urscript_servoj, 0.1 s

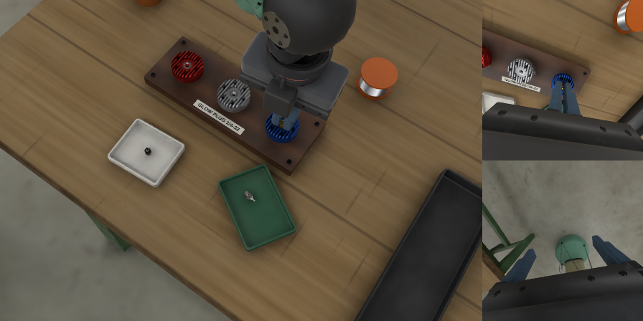R joints 105 31 -83 112 -73 98 -97, 641 3 236, 0 0 -100, 0 -100 0, 110. L joints 114 78 -116 87 95 -87 -70, 722 737 49, 0 0 -100, 98 22 0, 5. Torso joints 540. Camera 873 446 619, -25 33 -91, 76 65 3
servoj([1.8239, 0.5334, -1.4497, 1.9506, -1.2788, 1.7152, -1.6899]) # right
rq_move(0) # right
servoj([1.9878, 1.3536, -2.0301, 1.5114, 1.6544, -1.5157, -1.2162]) # left
rq_move(243) # left
set_torso([0.540])

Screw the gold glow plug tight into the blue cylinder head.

servoj([1.8241, 0.5329, -1.4497, 1.9498, -1.2786, 1.7156, -1.6902]) # right
servoj([1.9842, 1.3537, -2.0310, 1.5120, 1.6561, -1.5113, -1.2319]) # left
rq_move(255) # left
